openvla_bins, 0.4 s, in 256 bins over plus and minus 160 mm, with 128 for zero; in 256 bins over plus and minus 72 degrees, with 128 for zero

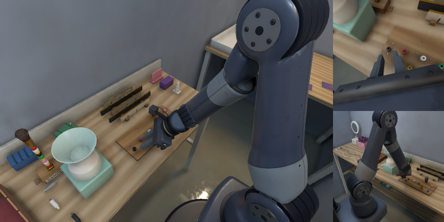R -83 117 683, -71 47 52, 0 -74 67, 24. Base. Camera 659, 8 -67 -73

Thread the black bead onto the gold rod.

95 144 146 128 128 128 55 128 128 128
